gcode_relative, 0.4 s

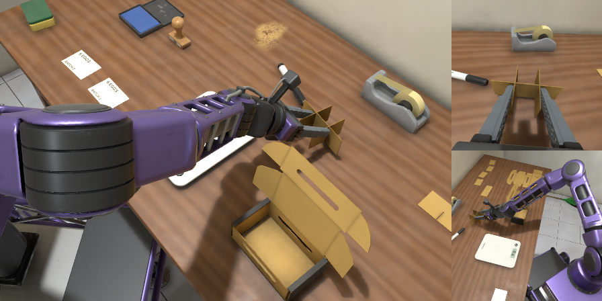R 627 252 69, 67 45 -59, 57 -82 2, 43. Camera 493 -311 747, -5 58 -82, 100 9 0

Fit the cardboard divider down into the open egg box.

G91 G1 X-0.1 Y0.1 Z36.7 A0.0 B0.0 C0.0 S40.8
